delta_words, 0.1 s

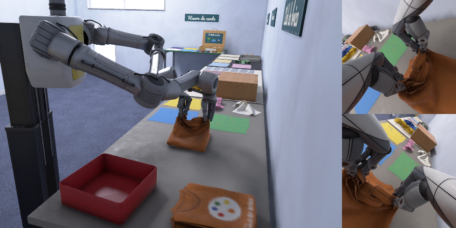R 188 469 1298, -2 100 -6, 31 7 95, 0, tips 17 39 135, 25 54 136, 6 56 135, -11 52 132. L 76 467 1335, -5 100 -4, -75 -7 -65, 0, tips 17 -42 135, 26 -55 136, 5 -54 135, -11 -52 131. Base. Camera 586, 1 33 94, 100 -3 0

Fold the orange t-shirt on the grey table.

R right 4 down 19 away 13 cw 1 close 1t505535484i495480491m500489494r500501500 L right 3 down 20 away 13 ccw 1 open 1t504467484i494520491m500508495r500500500 B500500500
